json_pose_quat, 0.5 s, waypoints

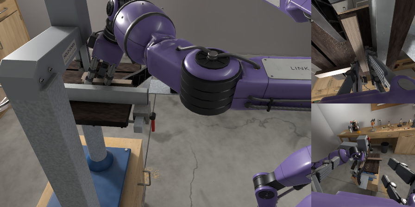R 465 -225 1395, 84 34 -42, 18 -91 -38, 128. L 758 -62 1040, 41 0 -91, 0 100 0, 21. Camera 515 573 1492, 7 -76 -64, -100 -9 -1
{"right": {"position": [0.465, -0.225, 1.395], "rotation": [0.214, -0.843, 0.019, -0.493], "gripper": 0.128}, "left": {"position": [0.758, -0.062, 1.040], "rotation": [0.208, 0.000, 0.978, 0.001], "gripper": 0.021}}

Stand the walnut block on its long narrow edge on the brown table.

{"left": {"position": [0.757, -0.062, 1.042], "rotation": [0.210, 0.001, 0.978, -0.001], "gripper": 0.037}}
